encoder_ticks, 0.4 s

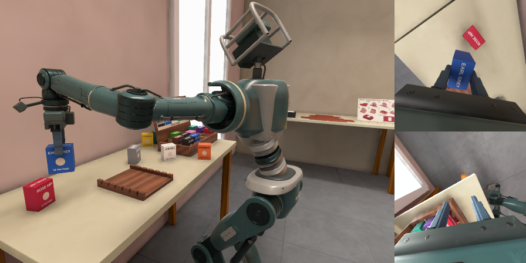R joints 116 72 -116 90 -83 89 107, 448 -459 152, 0 -1 -100, -100 2 0, 51. L joints 121 86 -108 75 -92 102 52, 371 620 196, 1 1 -100, 90 -45 0, 43. Torso joints 348. Base. Camera -369 848 405, 62 -75 -22, -77 -64 2
3364,2872,731,3071,1104,3061,3261,51,3425,3029,816,2899,1000,3210,2634,43,348,0,0,2048

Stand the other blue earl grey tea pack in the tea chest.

3364,2872,731,3071,1104,3060,3261,51,3386,2987,843,3057,1055,3198,2908,42,348,0,0,2048
